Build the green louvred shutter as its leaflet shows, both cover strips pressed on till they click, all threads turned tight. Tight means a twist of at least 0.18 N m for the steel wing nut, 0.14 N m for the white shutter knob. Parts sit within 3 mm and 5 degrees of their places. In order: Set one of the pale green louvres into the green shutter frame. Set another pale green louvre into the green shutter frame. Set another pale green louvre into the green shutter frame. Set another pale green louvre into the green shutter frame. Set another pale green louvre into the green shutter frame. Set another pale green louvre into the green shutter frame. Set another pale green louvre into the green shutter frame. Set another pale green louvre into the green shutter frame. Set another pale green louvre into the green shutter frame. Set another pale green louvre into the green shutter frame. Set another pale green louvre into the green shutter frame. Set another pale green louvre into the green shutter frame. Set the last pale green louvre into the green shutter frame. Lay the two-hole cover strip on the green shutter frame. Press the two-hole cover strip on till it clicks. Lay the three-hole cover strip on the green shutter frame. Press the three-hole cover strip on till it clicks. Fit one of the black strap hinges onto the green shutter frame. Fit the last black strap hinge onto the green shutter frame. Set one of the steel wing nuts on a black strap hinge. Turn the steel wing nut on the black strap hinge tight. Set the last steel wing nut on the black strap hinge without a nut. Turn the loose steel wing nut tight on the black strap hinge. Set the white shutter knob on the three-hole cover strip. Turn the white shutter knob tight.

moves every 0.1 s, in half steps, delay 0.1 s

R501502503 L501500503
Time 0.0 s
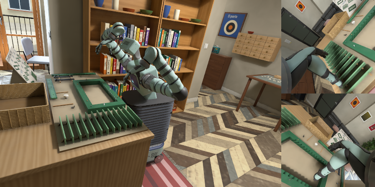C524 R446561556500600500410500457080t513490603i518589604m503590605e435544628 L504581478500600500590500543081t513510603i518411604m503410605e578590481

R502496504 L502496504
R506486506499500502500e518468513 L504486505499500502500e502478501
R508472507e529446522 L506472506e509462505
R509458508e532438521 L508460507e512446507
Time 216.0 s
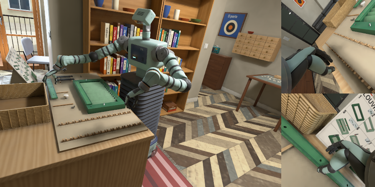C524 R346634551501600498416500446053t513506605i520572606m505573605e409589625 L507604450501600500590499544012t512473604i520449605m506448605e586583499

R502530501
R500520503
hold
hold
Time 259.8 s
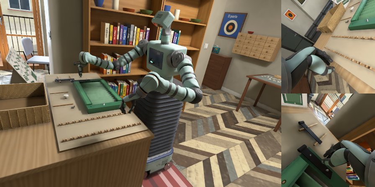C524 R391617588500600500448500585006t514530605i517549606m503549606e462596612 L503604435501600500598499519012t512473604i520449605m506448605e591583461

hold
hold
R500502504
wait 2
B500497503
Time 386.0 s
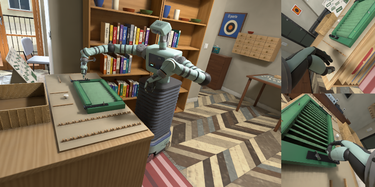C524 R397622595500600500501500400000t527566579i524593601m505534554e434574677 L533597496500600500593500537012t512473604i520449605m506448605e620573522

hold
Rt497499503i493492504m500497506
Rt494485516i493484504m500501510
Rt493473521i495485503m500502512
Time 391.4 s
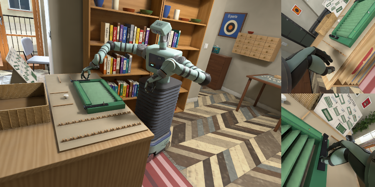C524 R402627594500600499400500501019t516531606i518576606m503549607e434567665 L533597496500600500593500537012t512473604i520449605m506448605e620573522

R497506501502578501500
R496506500502578501500
R496506500502576501500t503503498m500497499
R496504500502570501500t504505497m500496498
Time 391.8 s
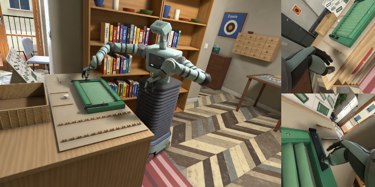C524 R402627594500600500418500557016t517533605i518576606m503548606e438567649 L533597496500600500593500537012t512473604i520449605m506448605e620573522

R494504498502542501500t505507496m500495497
R494504498500514500500t504509495m500494497
Rt503512494m501495497
Rt501512494m501496498
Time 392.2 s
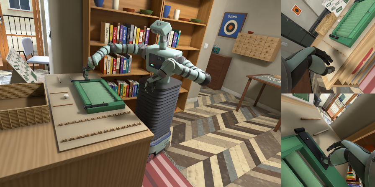C524 R402627594500600500436500577012t521536602i518576606m503545604e440567644 L533597496500600500593500537012t512473604i520449605m506448605e620573522

hold
R497506498501510498500t501510495m500503502e512458474
R496506500501530498500m499505503e531432444
R493504500500542500500m498507504e541442431
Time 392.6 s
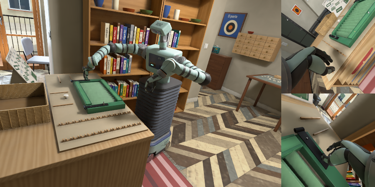C524 R403628594501600500441500581008t523539600i518576606m504545604e443562638 L533597496500600499593500537012t512473604i520449605m506448605e620573522

R490500501501530503500m498507504
R490500501500512500500t498507496m500501500
Rm501496498
R494506501500500500500t499507497
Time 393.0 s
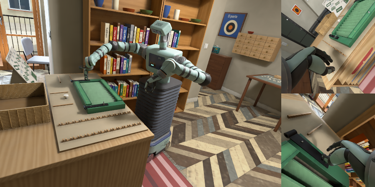C524 R402627594500600500457500590010t523541600i518576606m502551607e446560633 L533597496500600500593500537012t512473604i520449605m506448605e620573522

hold
Rt498492504m500506499
Rt497474506
Rt498470506
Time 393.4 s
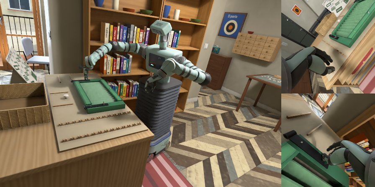C524 R402627594499600500457500590011t522539601i518576606m503550605e446560633 L533597496500600500593500537012t512473604i520449605m506448605e620573522

Rt499471502
Rt499488500
Rt499503500
R497504498t499510500
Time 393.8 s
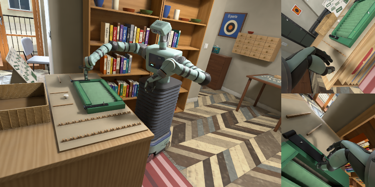C524 R402627594500600500457500590042t520510605i518576606m503554605e446560633 L533597496500600500593500536012t512473604i520449605m506448605e620573522

Rt499510500
hold
hold
R496486500500496500500
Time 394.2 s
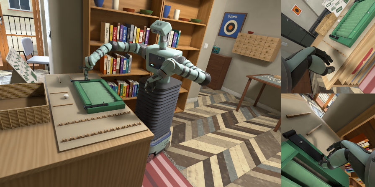C524 R402627594500600500456500590032t519521605i518576606m503554605e446560633 L533597496500600500593500537012t512473604i520449605m506448605e620573522

R496472500500488500500t500501500e499448513
R494480501501472498500e496446521
R495494504501456498500
R494502506500450500500
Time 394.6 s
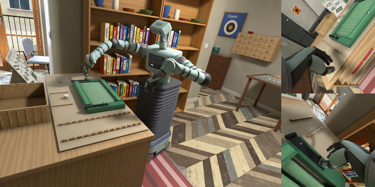C524 R402622595499600501443499582031t519522605i518576606m503554605e444553638 L533597496500600500593500537012t512473604i520449605m506448605e620573522

R494504506498450499500
R494504506499450497500
R494504506501450498500
R496504507500450500500
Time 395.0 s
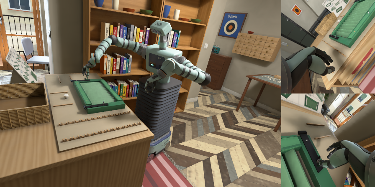C524 R401622597500600501415499553030t519522605i518576606m503554605e440549650 L533597496500600500593500537012t512473604i520449605m506448605e620573522

R496504507498450499500
R493504507498450499500
R493504507500450500500
R494504506501450498500
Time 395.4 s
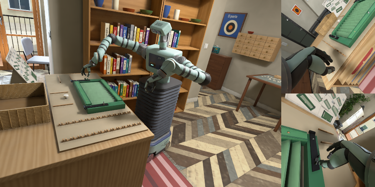C524 R401622598499600500401499517030t519522605i518576606m503554605e437548662 L533597496500600500593500537012t512473604i520449605m506448605e620573522

R494504506499450497500
R493504507498450499500
R493504507498450499500
R495504508498450499500
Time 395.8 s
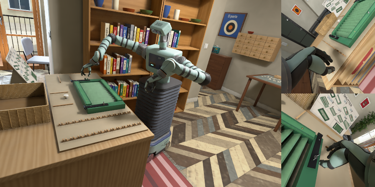C524 R400622600499600501403499477030t519522605i518576606m503554605e436549673 L533597496500600500593500536012t512473604i520449605m506448605e620573522

R495504508501450498500e503488540
R494504506501452498500e505488534
R494504506498450499500e505492534
R493506507499450497500
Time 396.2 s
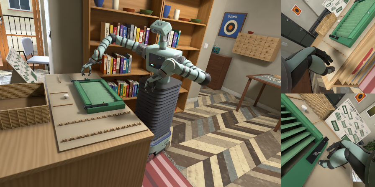C524 R400622601499600501418500442030t519522605i518576606m503554605e436549681 L533597496500600500593500537012t512473604i520449605m506448605e620573522

R492504509501450498500
R493504507501450498500
R491504506501450498500
R491504506500448500500
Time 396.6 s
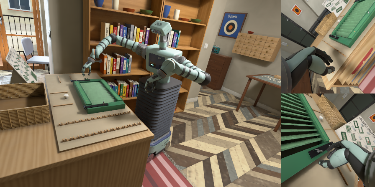C524 R400622603500600501446500416030t519522605i518576606m503554605e436551685 L533597496500600500593500537012t512473604i520449605m506448605e620573522

R491504506500448500500
R492504509501448498500
R493504507499450497500
R495504504498460499500
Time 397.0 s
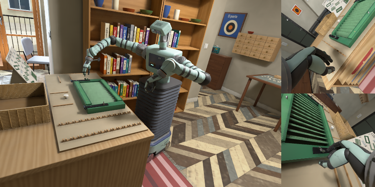C524 R399621605499600501483501402030t519522605i518576606m503554605e435558686 L533597496500600500593500537012t512473604i520449605m506448605e620573522

R493504503498472499500
R494504501500484500500
hold
hold
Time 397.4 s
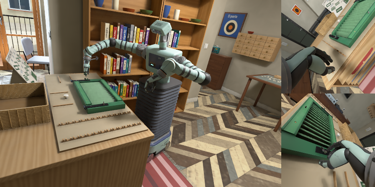C524 R399621605499600500501500400030t519522605i518576606m503554605e435561685 L533597496500600500593500537012t512473604i520449605m506448605e620573522

Rt500502500m500499500
hold
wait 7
R496506488500512500500
R499510476500524500500
